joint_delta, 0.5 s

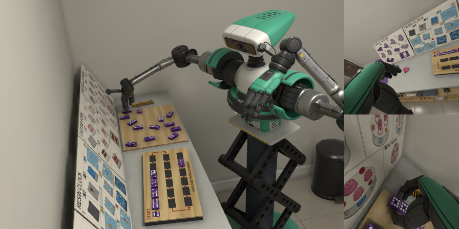R joints 85 89 -99 82 55 -83 111, 344 -693 25, -2 -3 -100, -35 -94 3, 37, tips 15 21 124, 24 73 126, 6 72 125, -10 40 66, -21 39 60. L joints 115 84 -54 119 97 -107 37, 340 332 419, 3 -1 -100, -100 -1 -3, 96, tips 15 12 123, 21 -106 124, 4 -106 125, -13 -107 122, -28 -104 102. Torso joints 289. Base. Camera 1133 1118 992, -46 -76 -46, -84 54 -7

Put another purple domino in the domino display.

R500500500500500500500472t500509500i500490499m500491500r500500499l499500500 B500500500
